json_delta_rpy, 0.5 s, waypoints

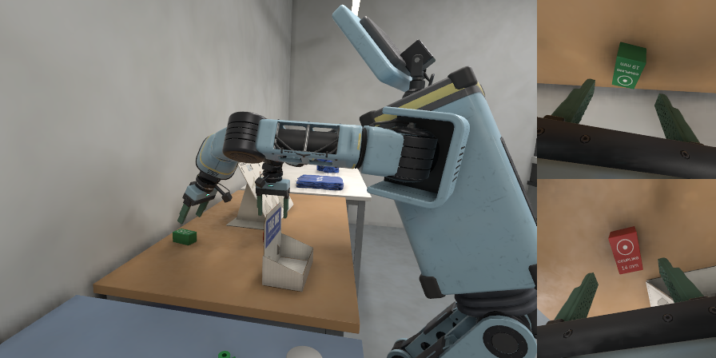R 523 63 100, 4 -9 -100, 94 35 0, 80. L 715 267 97, 47 9 -88, -18 98 0, 80. Base. Camera -97 924 407, 59 -79 -17, -80 -60 2

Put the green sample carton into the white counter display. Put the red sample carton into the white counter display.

{"right": {"position": {"x": 2.8, "y": -2.8, "z": -57.1}, "grip": 0.56}, "left": {"position": {"x": 20.7, "y": 4.2, "z": -53.2}, "rotation": {"roll": 0.0, "pitch": 0.2, "yaw": 0.0}, "grip": 0.56}, "base": {"forward": 0.2, "left": 0.0, "turn_left": 0.0}}
